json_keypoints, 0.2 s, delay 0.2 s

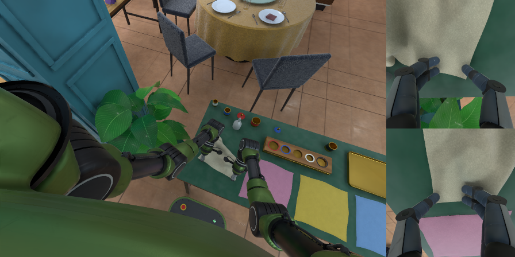R 405 -102 19, 0 -1 -100, 100 -7 0, 42, tips 0 -30 146, 12 29 146, -12 29 146. L 444 85 19, 0 0 -100, -99 13 0, 42, tips 0 30 145, 12 -29 146, -12 -29 147. Base. Head 22 62. Camera 94 24 1004, 43 18 -88, 37 -93 0
{"right": {"points": [405.9, -101.2, 139.4, 374.7, -100.0, 19.5, 436.1, -104.2, 19.2], "thumb": [0.0, -29.9, 145.5], "index": [11.5, 28.7, 146.5], "middle": [-11.5, 28.9, 146.4]}, "left": {"points": [443.8, 84.8, 139.3, 413.8, 88.9, 19.2, 474.9, 80.9, 19.5], "thumb": [0.0, 29.8, 145.0], "index": [11.5, -28.8, 146.4], "middle": [-11.5, -28.9, 146.8]}, "base": [0.0, 0.0, 0.000], "head": [0.383, 1.081]}

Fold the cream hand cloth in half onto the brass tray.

{"right": {"points": [405.6, -100.8, 137.5, 374.1, -99.5, 17.6, 436.0, -103.8, 17.4], "thumb": [0.0, -30.0, 144.9], "index": [11.5, 28.9, 146.3], "middle": [-11.5, 29.6, 146.3]}, "left": {"points": [444.4, 85.0, 134.5, 414.4, 89.2, 14.3, 475.6, 81.1, 14.7], "thumb": [0.0, 30.3, 144.9], "index": [11.5, -29.6, 146.5], "middle": [-11.5, -29.0, 146.8]}, "base": [0.0, 0.1, 0.000]}
